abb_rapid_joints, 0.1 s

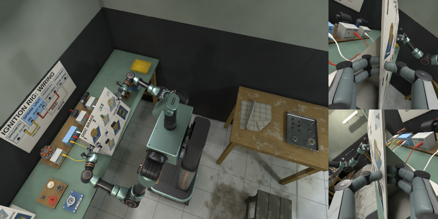R joints 29 27 69 107 -93 40, 576 -217 151, 13 98 -14, 84 -18 -51, 0, tips 0 -10 130, 12 7 131, -12 7 131. L joints 11 25 97 102 -72 52, 540 149 150, 31 -94 -13, -80 -33 51, 0, tips 0 10 129, 12 -7 130, -12 -7 130. Torso joints 692. Base. Camera -95 462 1433, 19 -48 -85, -94 -34 -1
T_ROB_R: MoveAbsJ [28.7,27.0,69.5,106.5,-93.1,40.4], vmax, fine, tool0;
T_ROB_R: g_MoveTo 0.0;
T_ROB_R: Set_thumb [0.0,-9.9,129.6];
T_ROB_R: Set_index [11.5,6.8,130.7];
T_ROB_R: Set_middle [-11.5,6.7,130.6];
T_ROB_L: MoveAbsJ [11.2,25.1,97.1,101.5,-72.2,51.9], vmax, fine, tool0;
T_ROB_L: g_MoveTo 0.0;
T_ROB_L: Set_thumb [0.0,9.8,129.0];
T_ROB_L: Set_index [11.5,-6.9,130.2];
T_ROB_L: Set_middle [-11.5,-6.7,130.4];
Set_torso [691.9];
Set_base [0.0,0.0,0.0];

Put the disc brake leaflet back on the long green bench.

T_ROB_R: MoveAbsJ [35.2,24.6,60.5,102.6,-95.8,37.5], vmax, fine, tool0;
T_ROB_R: Set_thumb [0.0,0.2,123.9];
T_ROB_R: Set_index [11.5,-1.7,125.4];
T_ROB_R: Set_middle [-11.5,-3.3,124.4];
T_ROB_L: MoveAbsJ [14.5,23.3,93.7,99.0,-73.0,52.3], vmax, fine, tool0;
T_ROB_L: Set_thumb [0.0,0.0,121.8];
T_ROB_L: Set_index [11.5,1.5,124.9];
T_ROB_L: Set_middle [-11.5,3.1,124.5];
Set_base [-0.1,0.1,0.0];
